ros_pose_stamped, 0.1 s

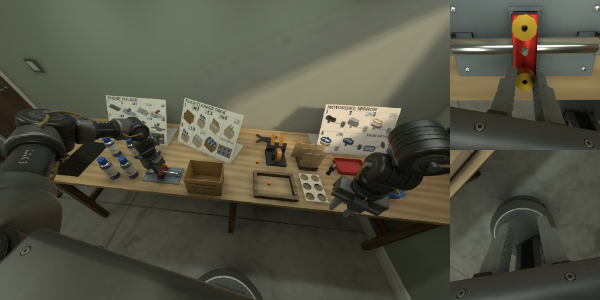R 420 -290 241, 0 0 -100, -34 -94 0, 31. L 511 482 69, 0 0 -100, -10 -99 0, 21. Base. Camera 129 19 727, 68 17 -71, 24 -97 0
right_pose: {position: {x: 0.4196, y: -0.2902, z: 0.2413}, orientation: {x: 0.985, y: -0.172, z: 0.001, w: 0.002}}
right_gripper: {position: 0.0307}
left_pose: {position: {x: 0.5114, y: 0.4818, z: 0.0692}, orientation: {x: 0.999, y: -0.052, z: 0.001, w: 0.000}}
left_gripper: {position: 0.0206}
base: {forward: 0.0000, left: 0.0000, turn_left: 0.000}

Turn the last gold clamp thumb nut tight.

right_pose: {position: {x: 0.4194, y: -0.2900, z: 0.2415}, orientation: {x: 0.985, y: -0.172, z: 0.002, w: 0.002}}
left_pose: {position: {x: 0.5106, y: 0.4818, z: 0.0691}, orientation: {x: 0.952, y: -0.305, z: 0.001, w: 0.000}}
left_gripper: {position: 0.0000}
base: {forward: -0.0001, left: 0.0000, turn_left: 0.000}
